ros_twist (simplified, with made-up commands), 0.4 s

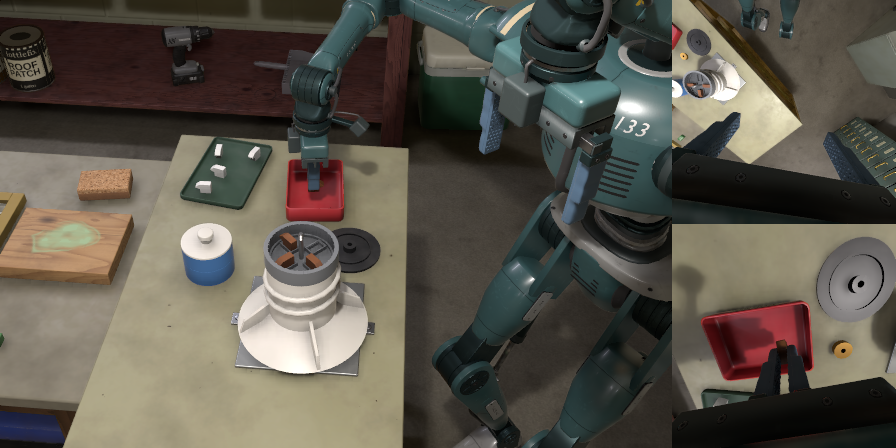R 376 -379 71, 0 0 -100, 44 90 0, 10. L 462 198 532, 0 0 -100, 0 100 0, 110. Base. Camera 924 592 1002, -38 -62 -68, -86 51 1

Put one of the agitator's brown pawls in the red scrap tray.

right_twist: {linear: {x: -0.001, y: -0.004, z: -0.085}, angular: {x: 0.00, y: 0.01, z: 0.00}}
right_gripper: {position: 0.000}
left_twist: {linear: {x: 0.000, y: 0.000, z: 0.000}, angular: {x: 0.00, y: 0.00, z: 0.00}}
left_gripper: {position: 0.110}
cmd_vel: {linear: {x: 0.000, y: 0.000}, angular: {z: 0.000}}
